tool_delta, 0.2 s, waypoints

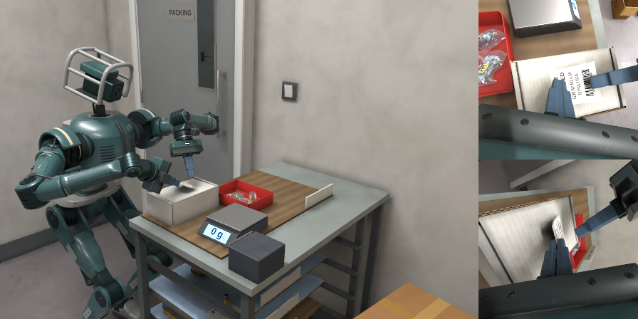R -211 535 1306, 53 53 66, 34 -85 41, 0. L -164 523 1358, 22 86 -46, -90 0 -44, 0. Base. Camera 664, 0 32 95, 100 -2 0

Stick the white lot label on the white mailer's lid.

R499491512500500500501 L484506532500500500500 B500500500
